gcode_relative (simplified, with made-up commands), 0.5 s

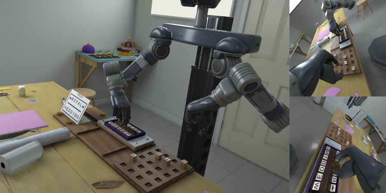R 449 -24 79, 0 -1 -100, 21 98 -1, 19, tips 15 31 124, 24 65 125, 6 64 125, -10 42 57, -22 42 52. L 416 330 184, 0 0 -100, -31 95 0, 13, tips 15 -27 124, 15 -67 126, 7 -44 74, -10 -40 66, -21 -39 59. Base. Camera 1062 742 530, -66 -69 -32, -74 66 10

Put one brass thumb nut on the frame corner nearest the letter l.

T1 G91 G1 X15.7 Y104.2 Z-4.8 A-0.1 B0.1 C22.8 S4.4
T1 M100 (thumb) -1.6 0.1 0.1
T1 M100 (ring) -1.0 0.7 -0.5
T2 G91 G1 X0.0 Y0.7 Z-0.3 A0.0 B0.0 C0.0 S13.4
